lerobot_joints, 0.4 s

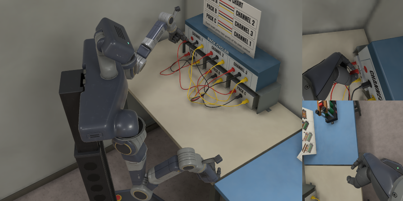R joints 28 10 -7 129 27 -110 100, 422 -210 1030, 52 73 -44, 18 -59 -78, 13, tips 15 27 124, 15 67 125, 6 43 74, -10 41 66, -22 39 60. L joints 75 59 -30 59 29 -83 90, 446 712 1030, 72 -14 -68, 37 -75 55, 3, tips 17 -34 124, 16 -58 126, 7 -45 62, -10 -43 56, -22 -43 50. Torso joints 644. Base. Camera 138 -1082 2266, 3 73 -69, 99 -10 -6
{"right_j1.pos": 28.3, "right_j2.pos": 9.9, "right_j3.pos": -6.7, "right_j4.pos": 128.7, "right_j5.pos": 26.7, "right_j6.pos": -109.8, "right_j7.pos": 100.3, "right_grip.pos": 14, "right_thumb_x.pos": 15.4, "right_thumb_y.pos": 27.0, "right_thumb_z.pos": 124.2, "right_index_x.pos": 14.9, "right_index_y.pos": 67.3, "right_index_z.pos": 125.1, "right_middle_x.pos": 6.2, "right_middle_y.pos": 43.1, "right_middle_z.pos": 73.6, "right_ring_x.pos": -10.0, "right_ring_y.pos": 40.5, "right_ring_z.pos": 65.7, "right_little_x.pos": -21.5, "right_little_y.pos": 39.0, "right_little_z.pos": 59.6, "left_j1.pos": 74.7, "left_j2.pos": 59.3, "left_j3.pos": -30.0, "left_j4.pos": 59.4, "left_j5.pos": 29.2, "left_j6.pos": -83.0, "left_j7.pos": 90.3, "left_grip.pos": 3, "left_thumb_x.pos": 17.1, "left_thumb_y.pos": -33.8, "left_thumb_z.pos": 124.2, "left_index_x.pos": 16.1, "left_index_y.pos": -57.7, "left_index_z.pos": 125.8, "left_middle_x.pos": 6.7, "left_middle_y.pos": -45.2, "left_middle_z.pos": 62.4, "left_ring_x.pos": -10.0, "left_ring_y.pos": -43.5, "left_ring_z.pos": 55.7, "left_little_x.pos": -22.2, "left_little_y.pos": -42.5, "left_little_z.pos": 50.3, "t1.pos": 643.9, "forward.pos": 0.0, "left.pos": 0.0, "turn_left.pos": 0.0}

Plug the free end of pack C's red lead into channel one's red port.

{"right_j1.pos": 28.3, "right_j2.pos": 9.9, "right_j3.pos": -6.7, "right_j4.pos": 128.7, "right_j5.pos": 26.7, "right_j6.pos": -109.8, "right_j7.pos": 100.4, "right_grip.pos": 14, "right_thumb_x.pos": 15.6, "right_thumb_y.pos": 26.8, "right_thumb_z.pos": 124.2, "right_index_x.pos": 14.8, "right_index_y.pos": 67.5, "right_index_z.pos": 125.1, "right_middle_x.pos": 6.1, "right_middle_y.pos": 43.3, "right_middle_z.pos": 73.9, "right_ring_x.pos": -10.0, "right_ring_y.pos": 40.6, "right_ring_z.pos": 65.7, "right_little_x.pos": -21.3, "right_little_y.pos": 38.9, "right_little_z.pos": 59.6, "left_j1.pos": 72.4, "left_j2.pos": 62.1, "left_j3.pos": -30.2, "left_j4.pos": 54.7, "left_j5.pos": 28.6, "left_j6.pos": -82.8, "left_j7.pos": 90.9, "left_grip.pos": 0, "left_thumb_x.pos": 17.1, "left_thumb_y.pos": -44.8, "left_thumb_z.pos": 121.2, "left_index_x.pos": 18.0, "left_index_y.pos": -45.3, "left_index_z.pos": 121.6, "left_middle_x.pos": 6.7, "left_middle_y.pos": -45.2, "left_middle_z.pos": 62.4, "left_ring_x.pos": -10.1, "left_ring_y.pos": -43.7, "left_ring_z.pos": 55.7, "left_little_x.pos": -21.9, "left_little_y.pos": -42.6, "left_little_z.pos": 50.1, "t1.pos": 643.8, "forward.pos": 0.1, "left.pos": 0.1, "turn_left.pos": 0.0}
